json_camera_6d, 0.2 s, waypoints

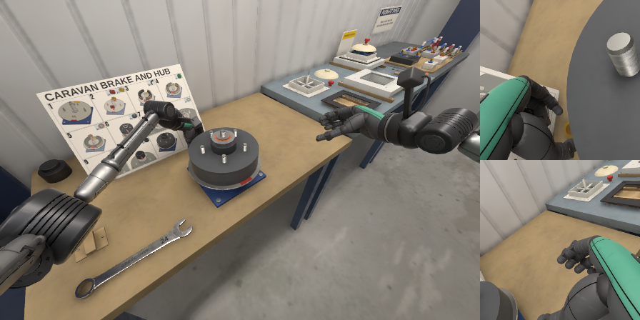R 220 -84 488, -75 20 62, 39 -63 67, 75, tips 15 2 125, 21 91 125, 4 92 126, -12 92 122, -28 93 108. L -166 -60 710, 0 72 70, -38 64 -66, 22, tips 15 -21 124, 15 -74 125, 6 -44 74, -10 -40 66, -22 -39 60. Base. Head 0 36. Camera 484, 0 -72 -69
{"right": {"position": [0.220, -0.084, 0.488], "rotation": [-0.531, -0.750, -0.396, 0.387, -0.629, 0.674], "gripper": 0.075, "thumb": [0.015, 0.002, 0.125], "index": [0.021, 0.091, 0.125], "middle": [0.004, 0.092, 0.126], "ring": [-0.012, 0.092, 0.122], "little": [-0.028, 0.093, 0.108]}, "left": {"position": [-0.166, -0.060, 0.710], "rotation": [0.923, 0.267, -0.277, -0.385, 0.644, -0.661], "gripper": 0.022, "thumb": [0.015, -0.021, 0.124], "index": [0.015, -0.074, 0.125], "middle": [0.006, -0.044, 0.074], "ring": [-0.010, -0.040, 0.066], "little": [-0.022, -0.039, 0.060]}, "base": [0.000, 0.000, 0.000], "head": [-0.001, 0.620]}

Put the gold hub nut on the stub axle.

{"right": {"position": [0.219, -0.084, 0.488], "rotation": [-0.531, -0.750, -0.396, 0.387, -0.630, 0.674], "gripper": 0.075, "thumb": [0.015, 0.002, 0.125], "index": [0.022, 0.092, 0.125], "middle": [0.004, 0.092, 0.126], "ring": [-0.012, 0.093, 0.122], "little": [-0.028, 0.093, 0.108]}, "left": {"position": [-0.166, -0.046, 0.723], "rotation": [0.921, 0.274, -0.277, -0.390, 0.641, -0.661], "gripper": 0.018, "thumb": [0.015, -0.026, 0.124], "index": [0.015, -0.068, 0.124], "middle": [0.006, -0.044, 0.074], "ring": [-0.010, -0.040, 0.065], "little": [-0.021, -0.039, 0.059]}, "base": [0.000, 0.000, 0.000], "head": [-0.002, 0.620]}
